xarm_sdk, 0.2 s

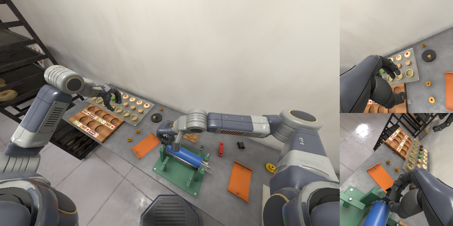R 387 22 1022, 0 2 -100, 47 88 1, 22, tips 15 28 124, 24 65 125, 6 65 125, -10 42 56, -22 41 51. L 514 272 1139, 0 0 -100, -98 18 0, 41, tips 15 -19 124, 24 -75 125, 6 -74 125, -10 -41 66, -22 -39 59. Base. Head 0 48. Camera 113 1 1530, 67 0 -75, 0 -100 0
right.set_servo_cartesian([386.6, 21.8, 1022.2, 179.2, -0.4, 152.1])
right.set_gripper_position(196)
right.move_thumb(15.5, 28.1, 123.9)
right.move_index(23.9, 65.3, 125.4)
right.move_middle(6.2, 65.1, 125.2)
right.move_ring(-9.9, 42.4, 56.1)
right.move_little(-21.7, 40.9, 51.1)
left.set_servo_cartesian([514.2, 271.6, 1139.0, 179.8, -0.1, -100.2])
left.set_gripper_position(359)
left.move_thumb(14.6, -18.8, 123.8)
left.move_index(23.8, -74.6, 125.0)
left.move_middle(6.0, -74.2, 125.1)
left.move_ring(-9.9, -40.7, 65.9)
left.move_little(-21.6, -39.3, 59.0)
base.move(0.0, 0.0, 0.0)
head.move(0.1, 48.1)

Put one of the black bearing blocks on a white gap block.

right.set_servo_cartesian([385.7, 21.4, 1016.7, 179.2, -0.4, 152.0])
right.set_gripper_position(67)
right.move_thumb(18.0, 54.7, 113.7)
right.move_index(21.6, 51.7, 121.2)
right.move_middle(5.1, 51.5, 120.0)
right.move_ring(-10.4, 41.9, 56.7)
right.move_little(-21.0, 40.1, 51.8)
left.set_servo_cartesian([513.8, 271.6, 1139.4, 179.8, -0.1, -100.2])
left.set_gripper_position(364)
left.move_thumb(14.8, -18.5, 123.8)
left.move_index(23.8, -74.3, 125.0)
left.move_ring(-9.9, -40.8, 65.7)
left.move_little(-21.4, -39.4, 59.1)
